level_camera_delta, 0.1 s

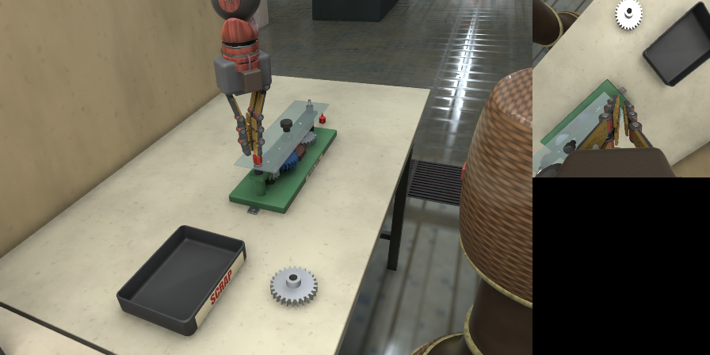R -63 401 729, -1 100 0, -90 -1 -43, 5. Base. Camera 571, -4 55 83, 100 8 0

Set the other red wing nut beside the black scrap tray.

R501495513500509500537 B500500500
